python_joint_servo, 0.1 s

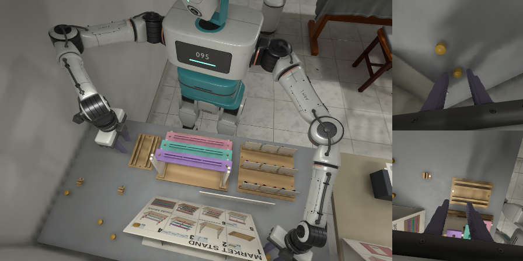R joints 107 41 -103 97 102 -87 -45, 480 -200 1009, 1 0 -100, -99 -16 -1, 40. L joints 83 44 -113 42 120 -48 -30, 653 445 825, 35 -13 -93, 35 94 0, 42. Torso joints 386. Base. Camera 681 184 1730, -43 -18 -88, -34 94 -2
right.servo_j([1.876, 0.717, -1.803, 1.692, 1.787, -1.516, -0.792])
right.gripper.move(0.040)
left.servo_j([1.447, 0.761, -1.973, 0.739, 2.094, -0.837, -0.532])
left.gripper.move(0.042)
torso.move(0.386)
base.move(0.000, 0.000, 0.000)

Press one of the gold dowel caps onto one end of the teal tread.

left.servo_j([1.427, 0.751, -1.964, 0.721, 2.098, -0.829, -0.543])
